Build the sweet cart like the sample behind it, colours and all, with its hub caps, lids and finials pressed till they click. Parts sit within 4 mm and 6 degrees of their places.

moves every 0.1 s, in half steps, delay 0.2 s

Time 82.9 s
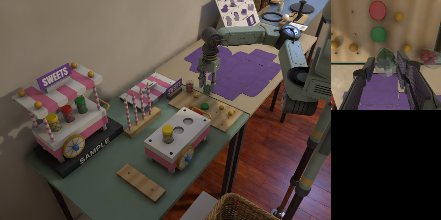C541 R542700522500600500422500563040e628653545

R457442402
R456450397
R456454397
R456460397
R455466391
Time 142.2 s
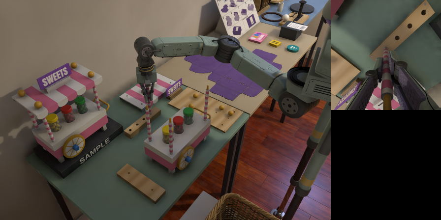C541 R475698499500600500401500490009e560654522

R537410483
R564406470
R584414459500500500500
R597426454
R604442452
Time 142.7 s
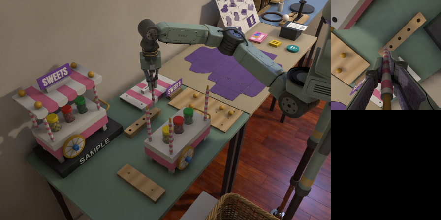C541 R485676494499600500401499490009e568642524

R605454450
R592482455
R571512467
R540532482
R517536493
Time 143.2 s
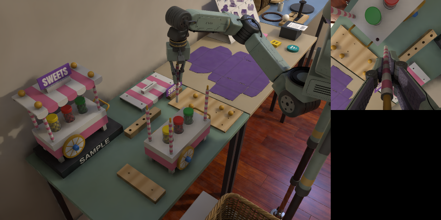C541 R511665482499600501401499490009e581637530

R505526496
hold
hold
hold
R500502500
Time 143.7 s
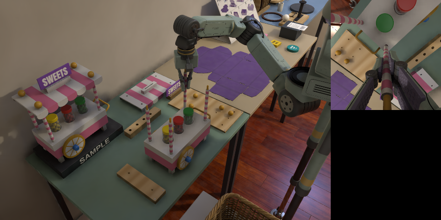C541 R514670480500600500401500490009e582639532

R499506502499500502500
R499508502
R500508500
R500510500
R500510500
R500510500
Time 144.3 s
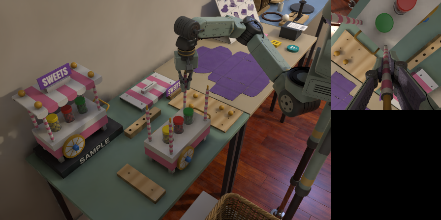C541 R514672480499600500401499490009e583641533

R500510500
R500510500
R500510500
R500510500
R500510500
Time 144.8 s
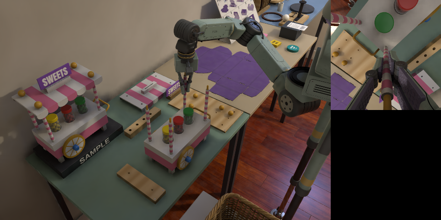C541 R514675480499600500401499490009e583642533

R500510500
R500510500
R500510500
R500510500
R500510500
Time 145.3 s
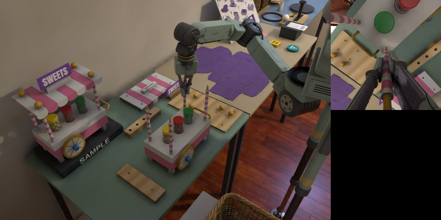C541 R514678480499600500401499490009e583643534

R500510500
R500508500
hold
hold
R500502500500500500517
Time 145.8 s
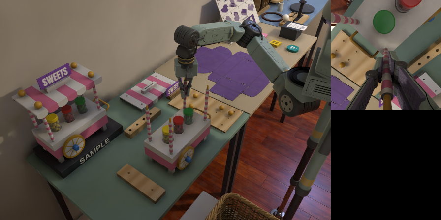C541 R514680480499600500401499490009e583644534

hold
hold
hold
hold
hold
R500490500
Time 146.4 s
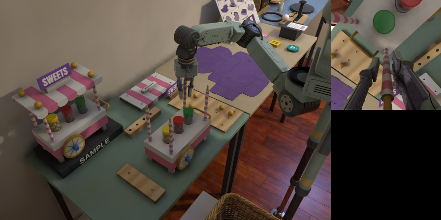C541 R514680481499600500401499490026e583644534

R500476500
R500458500
R500444500
R500434500
R500432500
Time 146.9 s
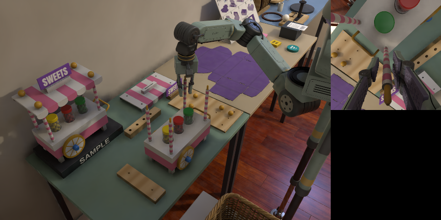C541 R514674481499600500401499490026e583640532

R500436500
R500442500
R498462506500500500510
R493488520500502500500
R484514545499508502500
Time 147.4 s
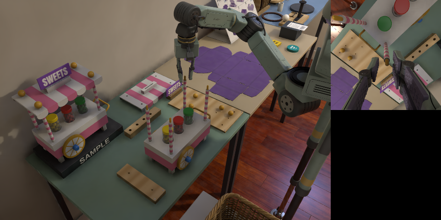C541 R514657481499600499401499490026e582633528

R474536570496514502500
R464552590495518504500
R459560598495522504500
R451564598495526504500
R447566597495528504500
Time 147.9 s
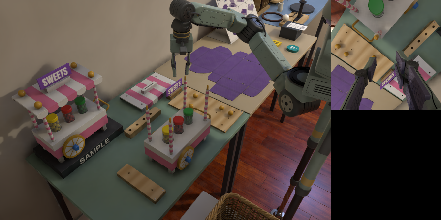C541 R508664498497600497400497501036e585641534

R443570592494530505500
R441570585492532504500
R437570583493534503500
R433572582493536503500
R431572581492536504500
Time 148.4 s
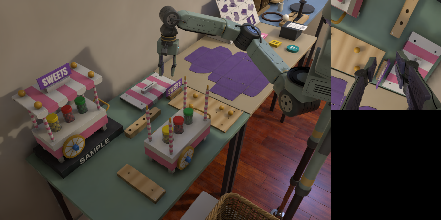C541 R493683523493599490404496529036e581652536

R431574578490536503500
R437576573492534501500
R446578567493530503500
R464568550498520503500
R481550526499510502500
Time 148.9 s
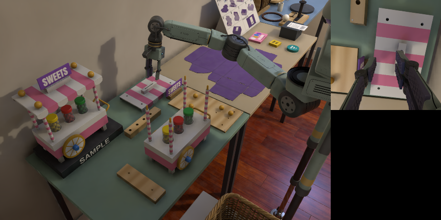C541 R475703544489598484419500558036e566662529

R493530507
R497512500
hold
R498498499502500501500
hold
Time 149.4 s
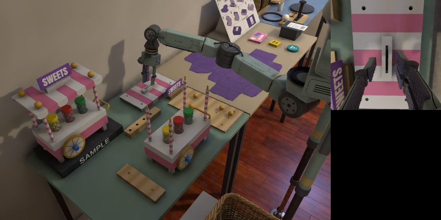C541 R472713549487598483423501564036e563666527

R500500500
R500508503
R499522502
R499534502
R499538502
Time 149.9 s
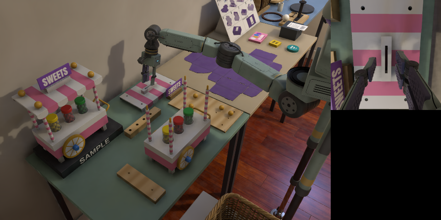C541 R472714550487598484423500564036e564667528

R499530502500500500464
R500514500
hold
hold
hold
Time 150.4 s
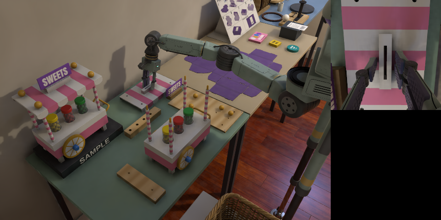C541 R472721550487598484423500564027e564670528

hold
hold
R498486499
R498468496
R497444480
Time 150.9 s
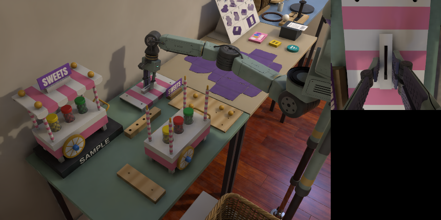C541 R472721550487598484423500564021e564669528

R496422465
R494406451
R493400438
R498398432
R503396428
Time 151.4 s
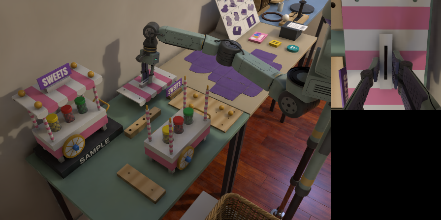C541 R470702541487598484423500564021e564659526

R509398425
R514402426
R518404424
R523406420
R530414421
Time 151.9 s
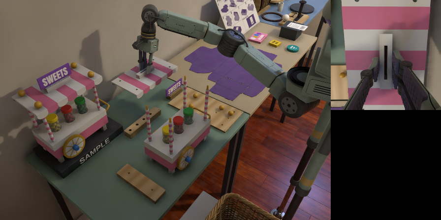C541 R472674521487598485423500564021e565645523

R535416417
R542422414
R546430412
R552438407
R556446405
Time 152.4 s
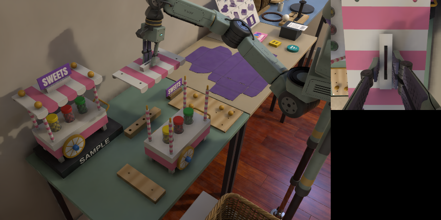C541 R482652498486598485423499564021e569634520

R559458402
R561472398498498499500
R561490396
R556506395
R545530407
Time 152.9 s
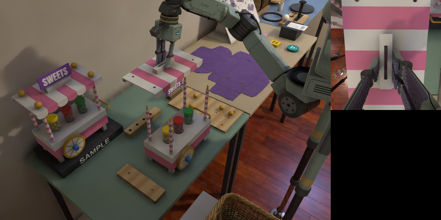C541 R498641471486598485423499563021e574626519

R534548419e475530504
R519548450e471540509
R505538479e484528508
R501520496
hold
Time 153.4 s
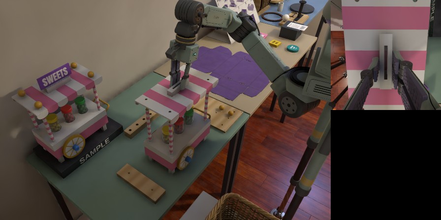C541 R507650451487598484423500563021e571631520

hold
hold
R499500502
R499502502
R499506502
R499508502
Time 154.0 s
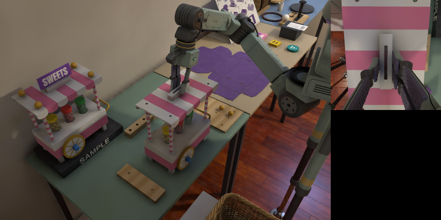C541 R507652451487598484423500563021e571632520

R500508500
R500508500
R500508500
R502508501
R502508501
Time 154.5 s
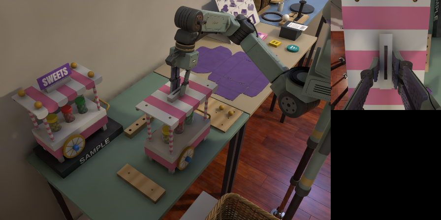C541 R507654451487598484423500563021e571633521

R500508500
R500508500
R500508500
R500506500
hold
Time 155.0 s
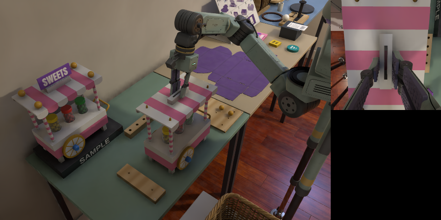C541 R507657451487598484423500563021e571634522

hold
R500500500
hold
hold
hold
hold
R500498500
hold
hold
R500500500500500500514
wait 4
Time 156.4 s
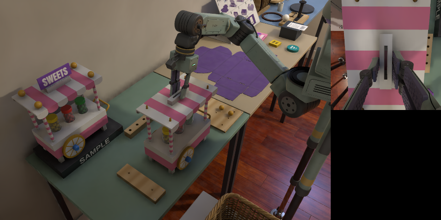C541 R507657451487598484423500563030e571634522

R500492500
R500478500
R501466506
R503462517
R506470546
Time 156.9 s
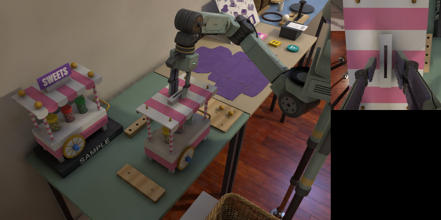C541 R507654451487598484423500563036e571632521

R511482580503500500500
R519496607504500498500
R524508616
R529524620504500495500
R534536616506500495500e568520542
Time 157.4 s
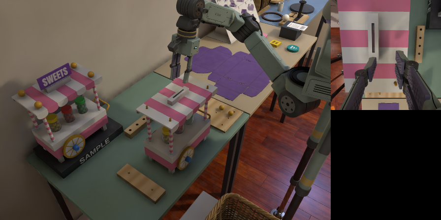C541 R510649471487598485423499563036e581635529

R537550606509500494500e576512535
R540564595509500494500e574518531
R536582583509500491500e573514526
R531596567509500491500e561520522
R526608553509500491500
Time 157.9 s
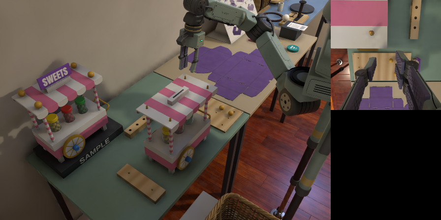C541 R520662500492599491422500563036e601641539

R517618542507500493500
R506616529506500495500
R501618523505500496500
R498618520505500496500
R495612514504500498500
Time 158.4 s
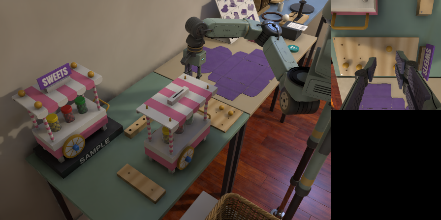C541 R525693512499600498422501563035e608654544

R495588506
R499558502
R500528503502500501500
hold
hold
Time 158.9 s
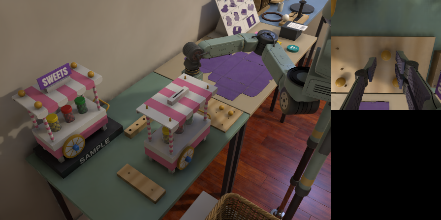C541 R524717515500600500422500563035e608663546

hold
hold
R501516498
R501532498
R500538500
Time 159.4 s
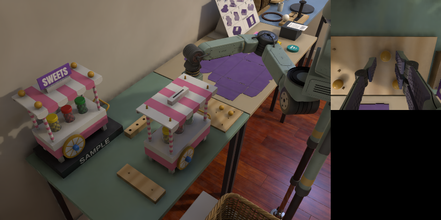C541 R524718515500600500422500563036e609664546

R500534500500500500464
R500522500
R500508500
R500502500
hold
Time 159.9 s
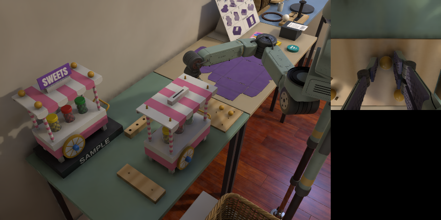C541 R524725515500600500422500563023e609667546

hold
hold
hold
R500486500
R498464499
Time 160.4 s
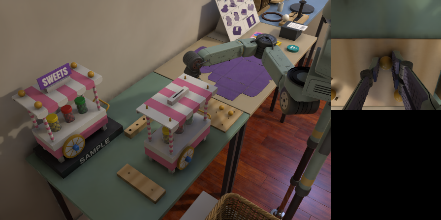C541 R524725515500600500422500563022e609667546

R494432498
R486406495
R475390490498498499500
R466386485498496499500
R461386479500496500500
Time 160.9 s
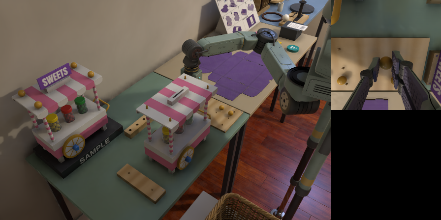C541 R521705513500600500422500563022e605657545

R457388471500496500500
R452394460500494500500
R448396453500492500500
R449402441502490501500
R453410429502488501500
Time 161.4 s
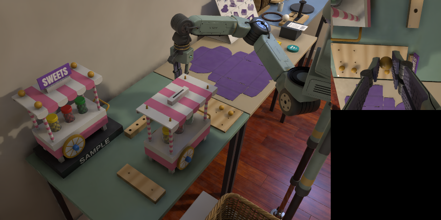C541 R509675505500600499419501558022e589641536

R457422417500484500500
R460432405500484500500
R467446395500484500500
R475458388502482501500
R484470382500480500500
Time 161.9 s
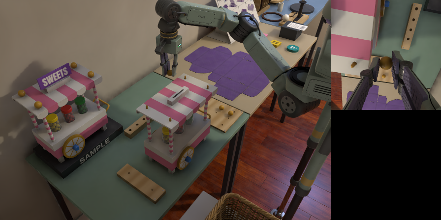C541 R497653478501600500411501545022e571629519

R490478377500480500500
R496486379499482502500
R501494375499480502500
R509500375499480502500
R512504381498482499500
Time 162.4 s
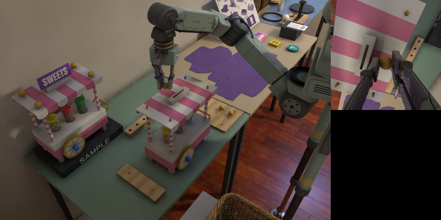C541 R496649447500600501404500529022e558625501

R514510392498484499500
R512512412499488502500
R509512447499492502500
R505512476
R500510493
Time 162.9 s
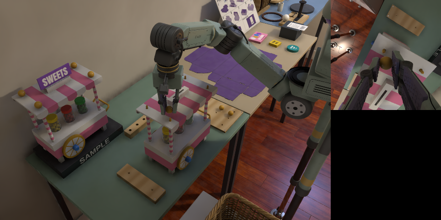C541 R499651421500600501401500516022e550624487

hold
hold
R502498501
hold
hold
R500502500
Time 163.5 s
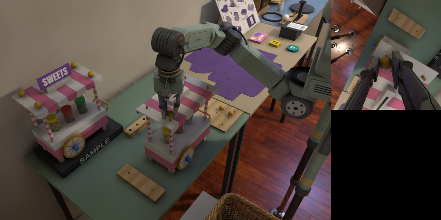C541 R499652420500600500401500516022e550625487

R500508500
R499514502
R499516502
R500516500
R501516498
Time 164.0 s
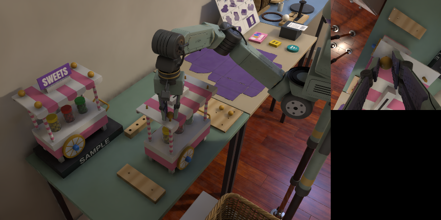C541 R499655421500600500401500516022e550626488

R500516500
R500516500
R500516500
hold
R497516500
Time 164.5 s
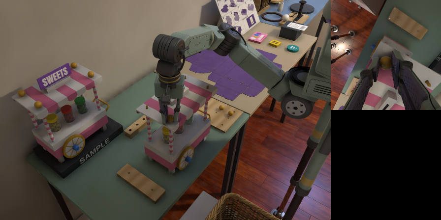C541 R499658421499600500401499516022e549627489

hold
hold
R499508502
R499502502501500498513
R498500499
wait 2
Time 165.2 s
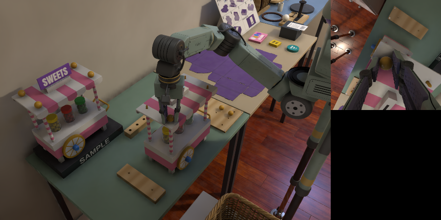C541 R499658421500600500401500516030e549627489

R500498500
R500486500
R502472501
R503468510
R506472522500502500500
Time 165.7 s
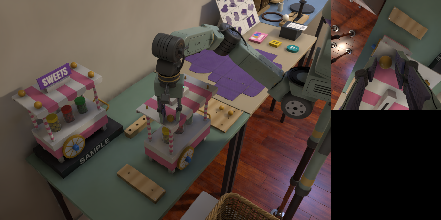C541 R499655421500600500401500516035e550625488

R519478548500506500500
R535482575500508500500
R548486594500510500500
R559488602500510500500
R568494601498510499500
